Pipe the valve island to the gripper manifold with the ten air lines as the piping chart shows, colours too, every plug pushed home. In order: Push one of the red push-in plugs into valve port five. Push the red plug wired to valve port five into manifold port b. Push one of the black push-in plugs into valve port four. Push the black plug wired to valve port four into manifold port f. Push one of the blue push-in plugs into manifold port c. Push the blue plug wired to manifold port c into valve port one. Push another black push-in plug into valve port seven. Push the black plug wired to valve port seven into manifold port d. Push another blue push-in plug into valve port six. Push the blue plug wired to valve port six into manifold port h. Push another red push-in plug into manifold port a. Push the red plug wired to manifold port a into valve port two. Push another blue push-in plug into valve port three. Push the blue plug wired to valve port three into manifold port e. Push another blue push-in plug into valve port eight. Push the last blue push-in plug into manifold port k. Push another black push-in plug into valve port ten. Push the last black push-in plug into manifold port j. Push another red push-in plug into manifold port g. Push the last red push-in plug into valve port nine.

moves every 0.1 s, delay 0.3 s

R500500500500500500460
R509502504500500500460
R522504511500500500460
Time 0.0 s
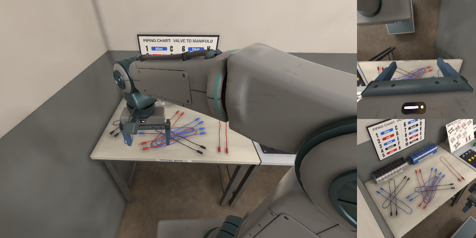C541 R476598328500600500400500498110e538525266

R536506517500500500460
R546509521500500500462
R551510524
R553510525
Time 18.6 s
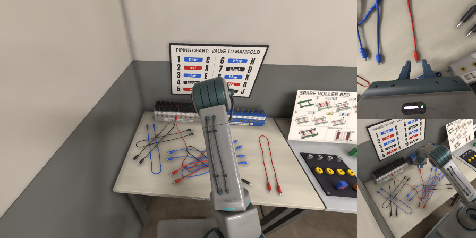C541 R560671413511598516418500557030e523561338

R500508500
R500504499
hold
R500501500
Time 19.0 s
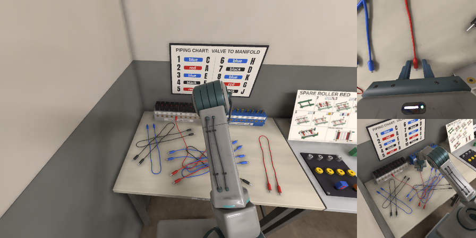C541 R559679413511598516417500556030e524565342

R500501500500500500470
hold
hold
hold
hold
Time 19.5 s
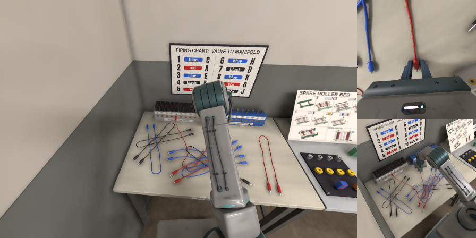C541 R559679413511598517417500556012e524565342

hold
hold
R501486501500499500500
R502470502500495500500e500486490
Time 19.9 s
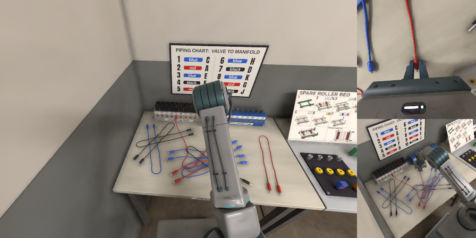C541 R559679413511598517417500556012e524565342

R507459506499484501500e511482488
R513460512499474501500
R523472520499470500500
R527486525499472500500
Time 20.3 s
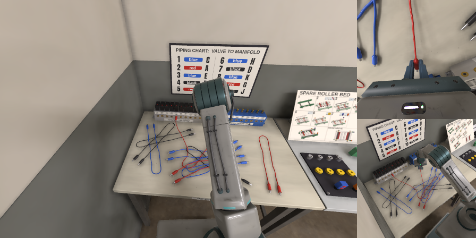C541 R560671414510598517413500550012e524562340

R522505524499482500500
R514519518500493500500
R505523510501498500500
R501520504
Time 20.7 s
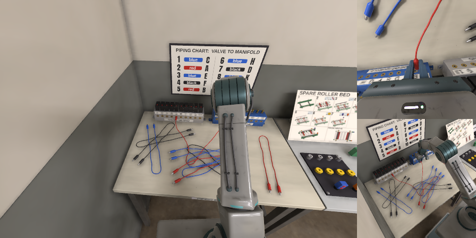C541 R570661423502598517401500511012e537561340

R500511501
hold
hold
hold
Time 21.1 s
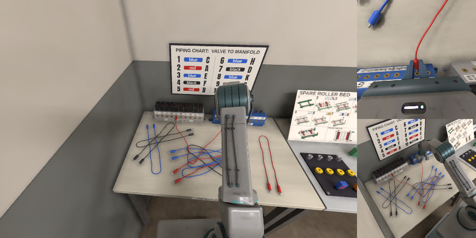C541 R572670427501598518400500508012e541568345

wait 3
R501500503
R502499506
R502499508
R501500509
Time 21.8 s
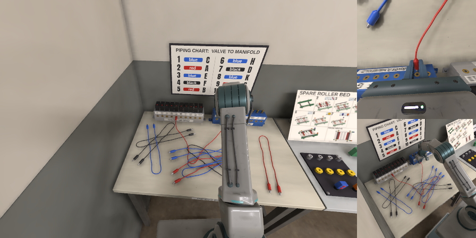C541 R572671427502598518400500508012e541568345

R501500510
R501500510
R501500511
R501500510
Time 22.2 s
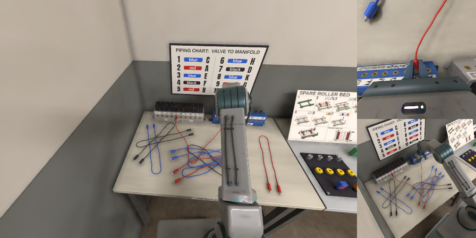C541 R572670430502598518400500508012e542571347

R501500510
hold
R500500501
R500500497
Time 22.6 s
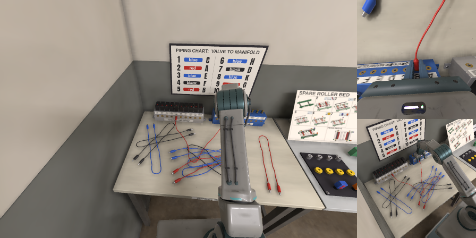C541 R573670433501599517400500508012e543574349

hold
R500500497
hold
hold
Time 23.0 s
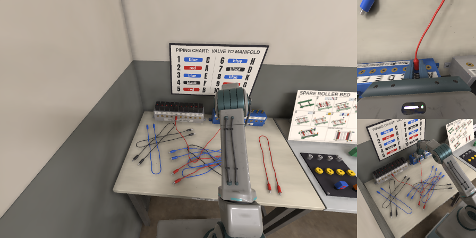C541 R573670432502598518400500508012e542573348

R500500497499500500510
R500500497499500500509
hold
hold
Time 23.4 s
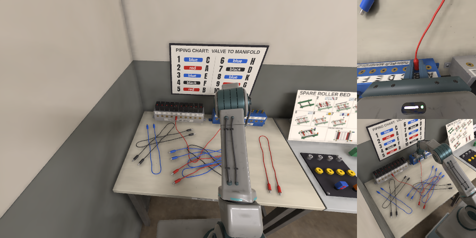C541 R573670433502598519400500508012e542573348

R497492499500501500500
R492477497500502500500
R480469494500509500509
R465472492500522500500
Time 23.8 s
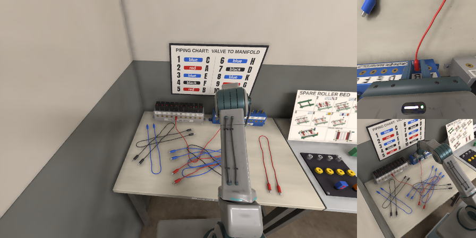C541 R573670432502598518400500508021e542573348

R456482492500532500500
R456492493500535500500
R460499493500535500500e454504494
R461502492500535500500
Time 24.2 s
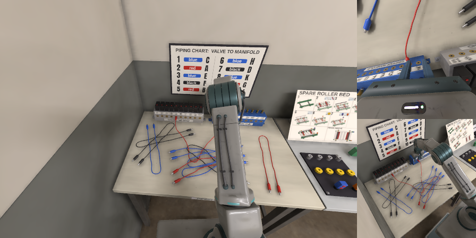C541 R561659429506598517405500531030e534566344

R460503492500536499500
R460505493500536499500
R459509493500534500500
R460511492500531500500
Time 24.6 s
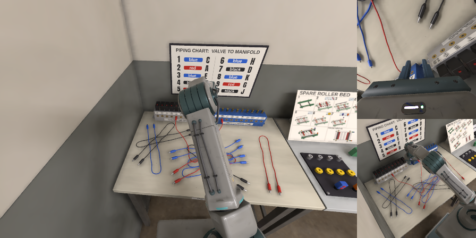C541 R544658426514598512434500575030e514566341

R464511492500524499500
R470511494500515499500
R481509496500507500500
R492504499
